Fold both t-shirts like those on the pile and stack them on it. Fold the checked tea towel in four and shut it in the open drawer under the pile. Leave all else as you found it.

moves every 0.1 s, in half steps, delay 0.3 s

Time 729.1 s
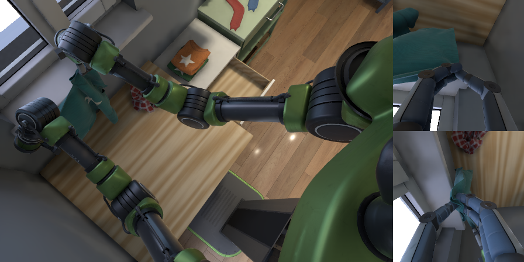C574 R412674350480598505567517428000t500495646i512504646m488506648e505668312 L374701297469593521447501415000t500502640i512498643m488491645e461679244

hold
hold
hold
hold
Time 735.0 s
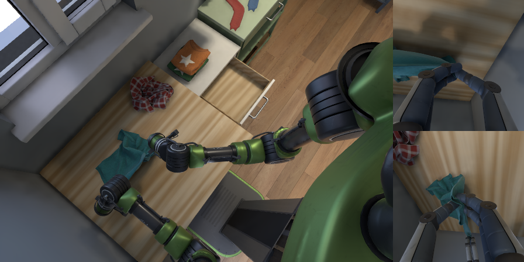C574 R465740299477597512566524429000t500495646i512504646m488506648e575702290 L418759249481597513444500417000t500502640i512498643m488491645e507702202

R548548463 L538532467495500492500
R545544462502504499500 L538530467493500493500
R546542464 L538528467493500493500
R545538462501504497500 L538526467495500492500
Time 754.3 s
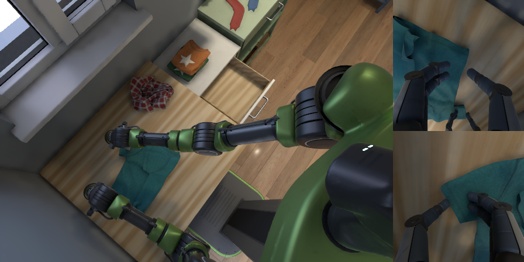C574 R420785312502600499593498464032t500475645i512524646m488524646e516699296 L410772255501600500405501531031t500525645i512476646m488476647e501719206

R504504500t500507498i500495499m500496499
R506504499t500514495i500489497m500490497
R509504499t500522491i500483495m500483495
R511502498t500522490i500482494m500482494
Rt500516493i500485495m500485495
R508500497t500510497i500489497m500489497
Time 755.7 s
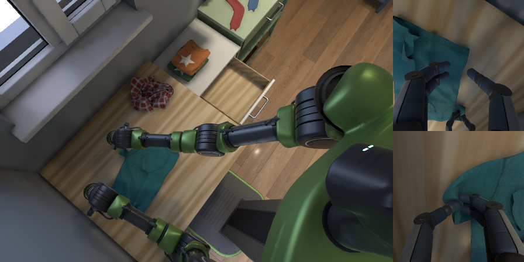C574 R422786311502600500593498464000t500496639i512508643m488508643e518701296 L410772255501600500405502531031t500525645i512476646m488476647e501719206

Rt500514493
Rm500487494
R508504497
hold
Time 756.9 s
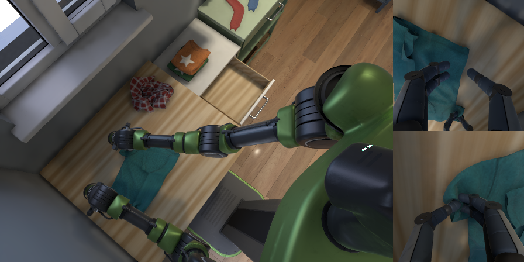C574 R423784311502600500593498463000t500496640i512508644m488508644e521703295 L410772255501600499405502531031t500525645i512476646m488476647e501719206

R518462491501506502500
R521462489500506500500
R525464487500508500500m500485493
R528464485500508500500
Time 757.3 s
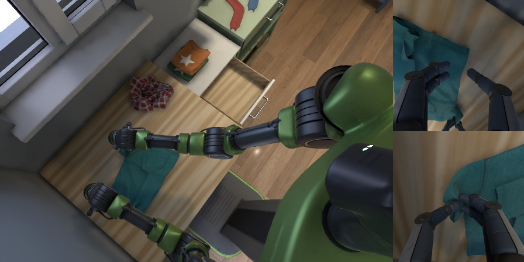C574 R425778309500600500592500461000t500496641i512508644m488508645e526706294 L410772255501600499405502531031t500525645i512476646m488476647e501719206

R532466483500508500500
R533468482500508500500
R535474480500510500500
R535478480500510500500
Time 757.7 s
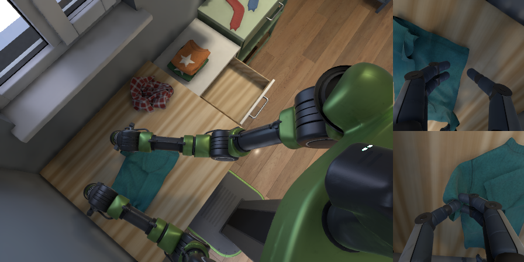C574 R429772307500600500590500457000t500496641i512508645m488508645e531709293 L410772255501600499405502531031t500525645i512476646m488476647e501719206

R535480480500510500500
R533484482500508500500
R533486482500508500500
R535488480499508498500
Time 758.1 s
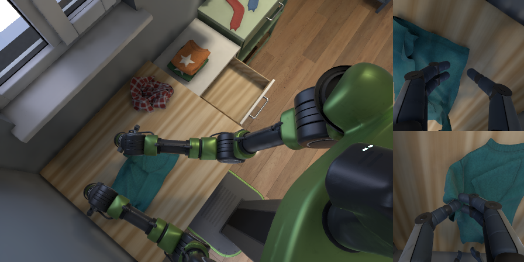C574 R435767304499600500587500451000t500496641i512508645m488508645e537712291 L410772255501600499405502531031t500525645i512476646m488476647e501719206

R534488483499508498500
R533492484500508500500
R530494484502506499500
R526496486500506500500
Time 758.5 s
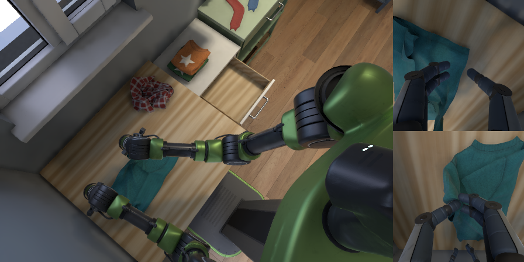C574 R441765300500600500585500447000t500496641i512508645m488508645e542714290 L410772255501600499405502531031t500525645i512476646m488476647e501719206

R518498491
hold
R503498498
hold
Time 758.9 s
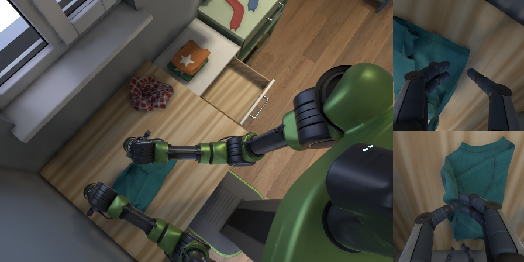C574 R446764298500600500583500444000t500496641i512508645m488508645e546715289 L410772255501600499405502531031t500525645i512476646m488476647e501719206

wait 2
R515502493500502500500
R526506486502504499500
R537510479502506499500
R541514479500508500500
R543516478500508500500
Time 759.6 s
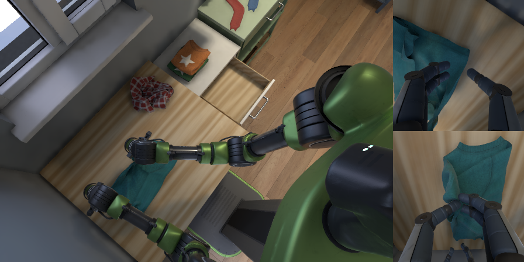C574 R446764297500600499582500443000t500496641i512508645m488508645e547716289 L410772255501600499405502531031t500525645i512476646m488476647e501719206

R543520478501510502500
R538524478502510503500
R537528479504510507500
R534530479505508508500
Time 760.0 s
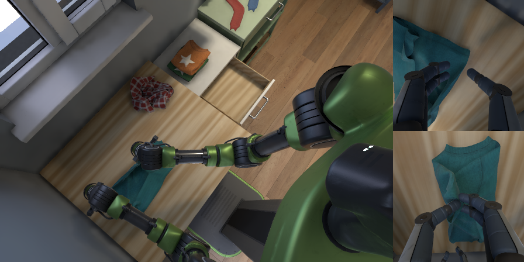C574 R453767293500600500580500440000t500496641i512508645m488508645e553717288 L410772255501600500405502531031t500525645i512476646m488476647e501719206

R532532483506508510500
R528534485506508510500
R523536488506508510500
R519534488506506510500
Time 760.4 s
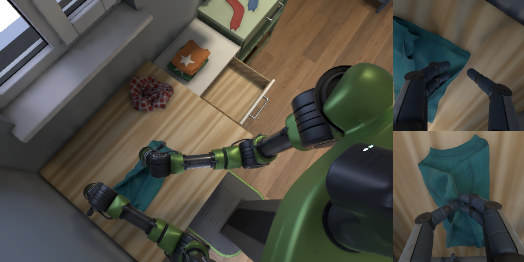C574 R459771289497600502576504435000t500496641i512508645m488508645e560718288 L410772255501600499405502531031t500525645i512476646m488476647e501719206

R515530490505506508500
R510520494
R506510499502502503500
hold
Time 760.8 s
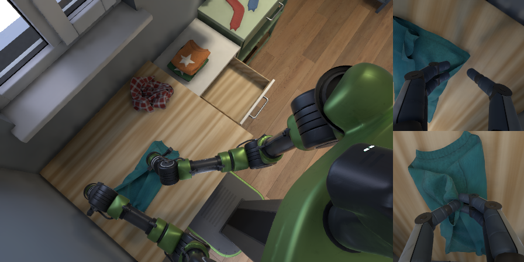C574 R463777287492600506573510432000t500496641i512508645m488508645e565719288 L410772255501600499405502531031t500525645i512476646m488476647e501719206

hold
hold
hold
hold
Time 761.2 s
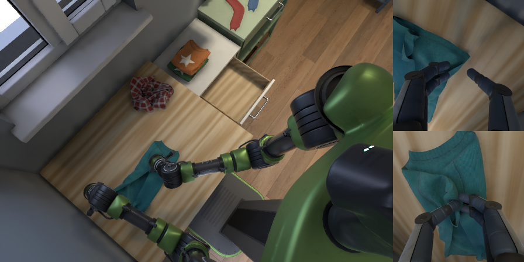C574 R464780286489599508571514431000t500496641i512508645m488508645e567719288 L410772255501600499405502531031t500525645i512476646m488476647e501719206

L501504497
L497512495501502502500
L493520493
L493524493
L495526492499502503500
L496528493
L500530496
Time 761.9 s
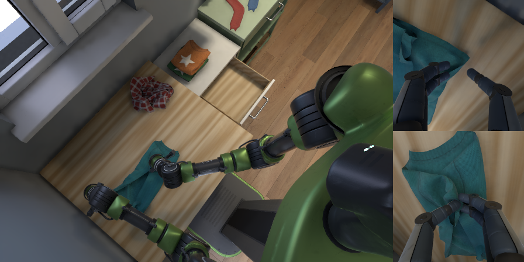C574 R464780287489599508571514431000t500496641i512508645m488508645e567719288 L409774254501600500405501532031t500525645i512476646m488476647e501719206

L501530497501500502500
L502528499
L502526499
L500516500
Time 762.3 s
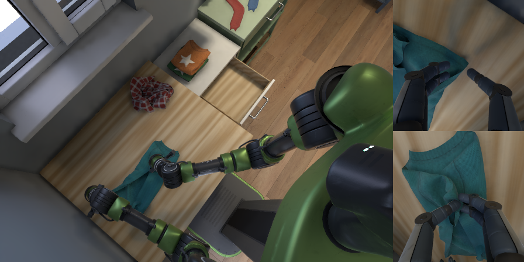C574 R464780286489599508571514431000t500496641i512508645m488508645e567719288 L408779253500600500406500533031t500525645i512476646m488476647e500719206

hold
hold
hold
Lt500498500i500502500m500502500
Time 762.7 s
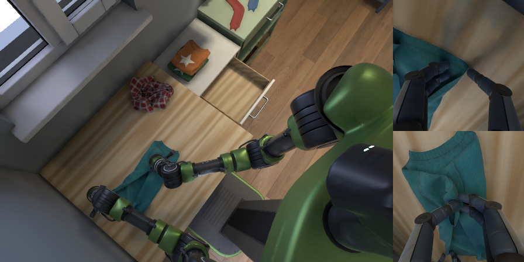C574 R464780286489599508571514431000t500496641i512508645m488508645e567719288 L408784253500600500405500533031t500525645i512476646m488476647e500719206

Lt500495499i500504500m500505499
Lt500489496i500508498m500509497
Lt500486495i500511497m500512496
Lt500487496i500510497m500511497
hold
Lt500494499i500506499m500506499
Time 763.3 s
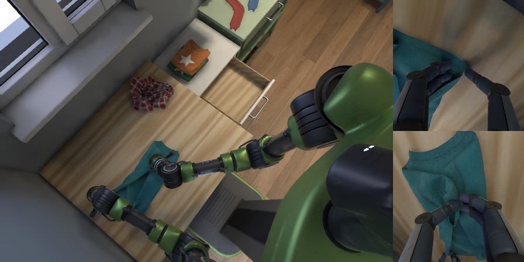C574 R464780286489599508571514431000t500496641i512508645m488508645e567719288 L408784253500600500405500533019t500518643i512481645m488482645e500719206

Lm500504500
Lt500497500i500504500
Lm500503500
Lt500496499i500504499m500505499
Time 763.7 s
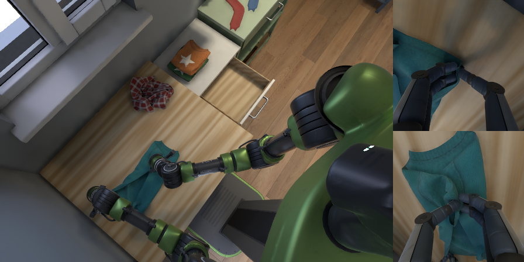C574 R464780286489599508571514431000t500496641i512508645m488508645e567719288 L408784253500600500405500533000t500507640i512490643m488491643e500719206

Lt500488494i500511496m500511496
Lt500485492i500513494m500514494
Lt500485492i500513495
Lt500485492i500512495m500514494
hold
Lt500485492i500512494
hold
Li500513494
Lt500484491m500514493
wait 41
L502492499
L503486498
L504482495
L506480494
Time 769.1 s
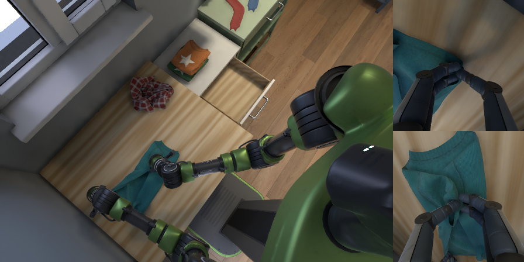C574 R464780286489599508571514431000t500496641i512508645m488508645e567719288 L408784253500600500405500533000t500505641i512494644m488493644e500719206

L506482494
L507484493
L512486490
L518488487
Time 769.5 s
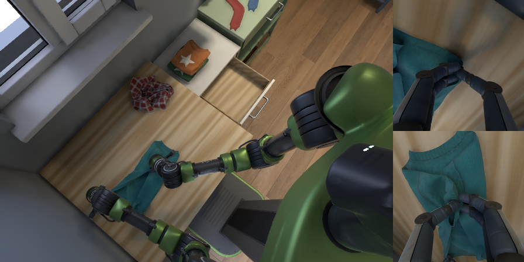C574 R464780286489599508571514431000t500496641i512508645m488508645e567719288 L408782252500600500405500533000t500505641i512494644m488493644e501719205

L521488485
L524492482
L523494483
L521498485501500502500
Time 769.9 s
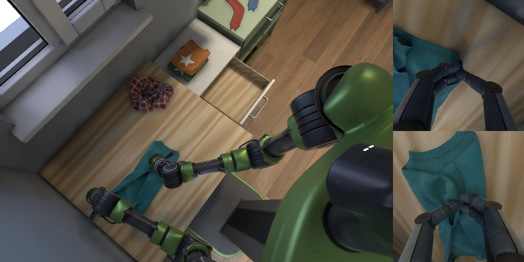C574 R464780287489599508571514431000t500496641i512508645m488508645e567719288 L409780251500600500405500533000t500505641i512494644m488493644e503720204

L518500487503500505500
L516500488504498507500
L517502489504498507500
L515504490504498507500
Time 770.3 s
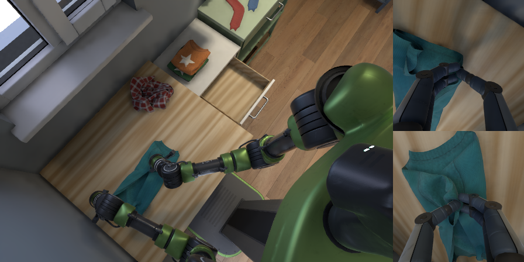C574 R464780286489599508571514431000t500496641i512508645m488508645e567719288 L413779248499600500405499533000t500505641i512494644m488493644e507720202

L515506490504498507500
L512506490504498507500
L511508491504498507500
L510510494
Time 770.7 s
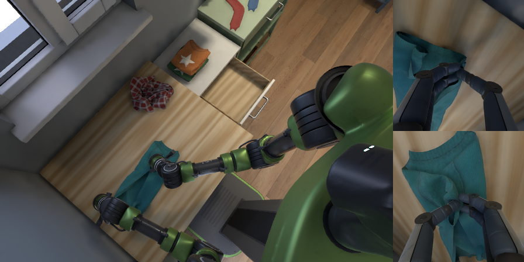C574 R464780286489599508571514431000t500496641i512508645m488508645e567719288 L416779246496600503405495532000t500505641i512494644m488493644e512719200

L508510495503500505500
L508510495503500505500
L507510496503498505500
L505510497503498505500
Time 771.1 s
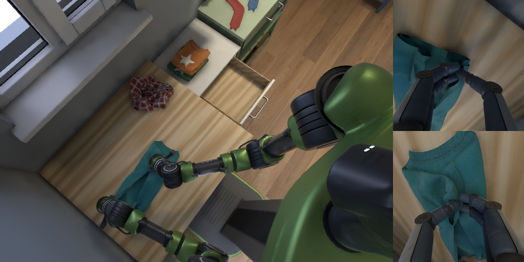C574 R464780286489599508571514431000t500496641i512508645m488508645e567719288 L417781244492600505405490530000t500505641i512494644m488493644e516719198

L503506498
hold
hold
hold
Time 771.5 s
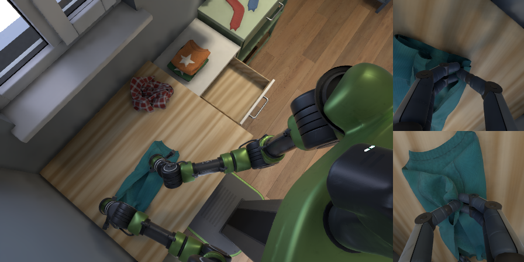C574 R464780286489599508571514431000t500496641i512508645m488508645e567719288 L418783244489599507405487530000t500505641i512494644m488493644e518719197

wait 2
R503498498498500497500t500513493i500487494m500487494 L504498500498500497500t500486493i500511495m500512494
R507498496496500493500t500502499i500497498m500497498 L506496499496500493500t500498499i500501499m500502499
R506496494492500491500t500487504i500510501m500510501 L508496497494500490500t500512503i500488502m500489502
R507498493492500491500t500481505i500515502m500515502 L508496497494500490500t500519504i500483502m500484502
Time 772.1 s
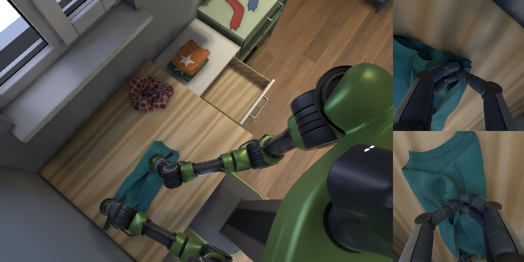C574 R464780286489599508571514431000t500496641i512508645m488508645e567719288 L418783243488599507405487529000t500505641i512494644m488493644e519719197

R506498494492500491500t500479505i500516502m500516502 L509494499494500490500t500521504i500483502m500483502
R508498495494500490500t500488502i500510501m500510501 L509494499494500490500t500512502i500490501m500490501
R508498495494500490500i500504501m500504501 L511494498494500490500t500504501i500496501
R508498495494500490500t500499500 L510496496494500490500
